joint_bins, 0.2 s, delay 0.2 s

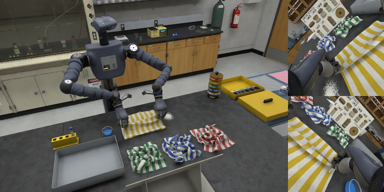R joints 82 24 -109 100 -148 66 -85, 567 -40 51, 10 1 -100, 99 5 10, 0, tips 15 38 125, 22 49 125, 4 53 126, -12 47 122, -28 49 109. L joints 48 48 -62 101 37 -54 40, 591 205 50, 9 -3 -100, -96 25 -10, 0, tips 14 -43 124, 22 -47 125, 7 -55 126, -13 -47 122, -27 -49 109. Torso joints 786. Base. Camera 1549 -281 899, -79 31 -52, 40 92 -5

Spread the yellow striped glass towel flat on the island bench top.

124 128 126 127 123 127 131 0 128 128 128 128 128 128 128 128 128 128 128 128 128 128 128 124 127 127 127 122 130 130 0 128 128 128 128 128 128 128 128 128 128 128 128 128 128 128 128 128 128 128
